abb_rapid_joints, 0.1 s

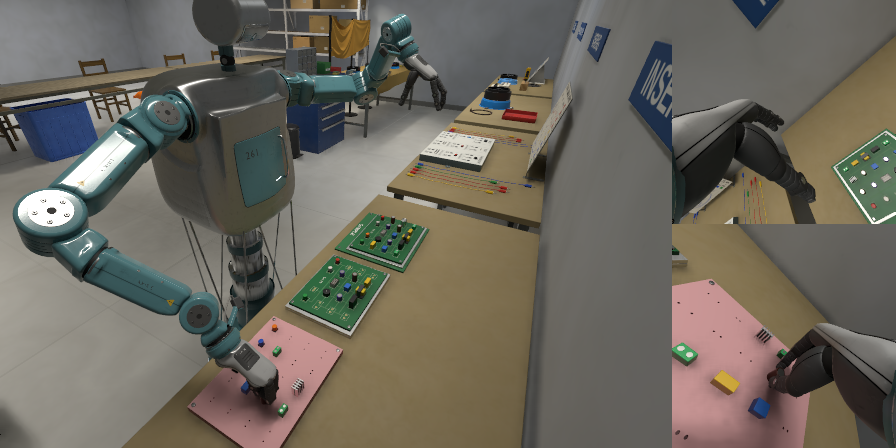R joints 39 73 -73 95 29 -25 58, 443 -435 25, 3 0 -100, 100 -1 3, 4, tips 15 32 125, 16 59 126, 7 43 74. L joints 78 60 -33 109 70 -105 34, 471 349 448, 0 0 -100, -100 0 0, 96, tips 15 12 123, 21 -106 124, 4 -106 125. Torso joints 386. Base. Camera 754 -714 682, -40 75 -53, 88 48 1
T_ROB_R: MoveAbsJ [38.5,73.0,-72.5,94.6,29.4,-25.4,58.5], vmax, fine, tool0;
T_ROB_R: g_MoveTo 4.4;
T_ROB_R: Set_thumb [15.0,31.8,125.1];
T_ROB_R: Set_index [15.8,58.8,126.4];
T_ROB_R: Set_middle [6.7,43.5,73.9];
T_ROB_L: MoveAbsJ [78.3,59.7,-32.6,109.0,69.6,-105.0,33.8], vmax, fine, tool0;
T_ROB_L: g_MoveTo 96.0;
T_ROB_L: Set_thumb [15.2,12.0,123.1];
T_ROB_L: Set_index [21.2,-105.7,124.2];
T_ROB_L: Set_middle [4.1,-106.2,125.3];
Set_torso [386.1];
Set_base [0.0,0.0,0.0];

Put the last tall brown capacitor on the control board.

T_ROB_R: MoveAbsJ [38.6,72.9,-72.5,94.6,29.4,-25.5,58.4], vmax, fine, tool0;
T_ROB_R: g_MoveTo 0.0;
T_ROB_R: Set_thumb [16.1,45.9,120.2];
T_ROB_R: Set_index [17.8,45.3,120.9];
T_ROB_R: Set_middle [6.7,43.5,70.9];
Set_base [-0.1,-0.3,0.0];
